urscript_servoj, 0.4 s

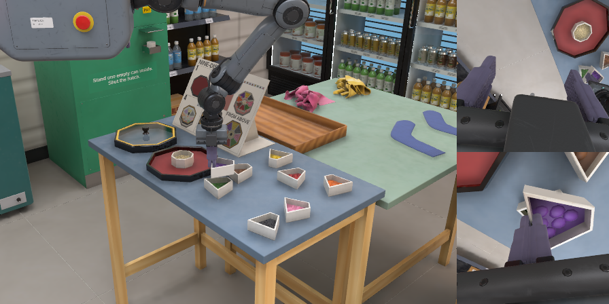R joints 28 84 -100 126 -24 -39 -68, 126 -367 945, 0 0 -100, -10 -99 0, 2. L joints 129 -2 -109 116 -55 26 -151, 314 -63 1288, 0 0 -100, 0 -100 0, 94. Torso joints 654. Base. Camera -1350 -278 1674, 90 -9 -42, -10 -100 0
servoj([0.4942, 1.4650, -1.7383, 2.1962, -0.4191, -0.6748, -1.1783]) # right
rq_move(248) # right
servoj([2.2473, -0.0360, -1.9032, 2.0179, -0.9529, 0.4608, -2.6271]) # left
rq_move(0) # left
set_torso([0.654])
set_base([0.000, 0.000, 0.0000])

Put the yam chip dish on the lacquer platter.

servoj([0.6964, 1.2543, -1.6102, 2.0572, -0.8317, -0.5993, -0.2523]) # right
rq_move(254) # right
servoj([2.2452, -0.0360, -1.9047, 2.0186, -0.9517, 0.4584, -2.6270]) # left
set_torso([0.655])
set_base([0.000, 0.000, -0.0001])
